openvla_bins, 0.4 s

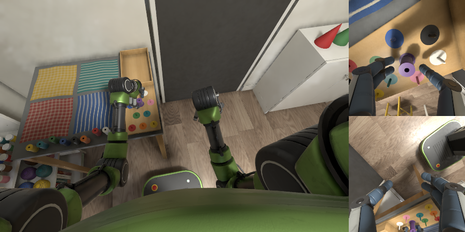R 127 -21 761, 0 44 90, -33 85 -41, 60, tips 0 -39 145, 12 38 146, -12 38 146. L -200 -86 886, 0 44 90, 39 -83 40, 52, tips 0 35 145, 12 -34 146, -12 -34 146. Base. Camera 808, 0 -44 -90

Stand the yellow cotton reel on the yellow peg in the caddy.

128 128 128 128 128 128 122 128 128 128 128 128 128 128 128 128 109 121 90 126 127 126 105 128 128 128 128 128 128 128 128 128 128 128 128
